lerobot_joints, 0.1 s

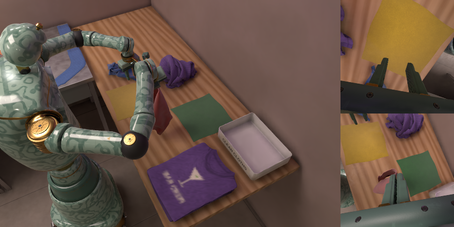R joints 102 44 -81 107 113 -80 1, 525 -107 1152, 35 44 -83, 94 -15 32, 2. L joints 74 38 -71 95 113 -119 14, 500 198 964, 0 0 -100, -98 -19 0, 37. Torso joints 357. Base. Camera 207 -928 1984, 27 59 -77, 89 -45 -3
{"right_j1.pos": 101.5, "right_j2.pos": 44.1, "right_j3.pos": -81.0, "right_j4.pos": 106.6, "right_j5.pos": 113.2, "right_j6.pos": -80.0, "right_j7.pos": 1.1, "right_grip.pos": 2, "left_j1.pos": 74.3, "left_j2.pos": 37.9, "left_j3.pos": -71.1, "left_j4.pos": 95.2, "left_j5.pos": 113.3, "left_j6.pos": -118.7, "left_j7.pos": 14.4, "left_grip.pos": 34, "t1.pos": 357.5, "forward.pos": 0.0, "left.pos": 0.0, "turn_left.pos": 0.0}

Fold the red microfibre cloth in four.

{"right_j1.pos": 104.4, "right_j2.pos": 42.4, "right_j3.pos": -79.3, "right_j4.pos": 103.3, "right_j5.pos": 117.4, "right_j6.pos": -82.0, "right_j7.pos": 0.9, "right_grip.pos": 4, "left_j1.pos": 74.3, "left_j2.pos": 37.9, "left_j3.pos": -71.1, "left_j4.pos": 95.2, "left_j5.pos": 113.3, "left_j6.pos": -118.7, "left_j7.pos": 14.4, "left_grip.pos": 34, "t1.pos": 357.5, "forward.pos": 0.0, "left.pos": 0.0, "turn_left.pos": 0.0}
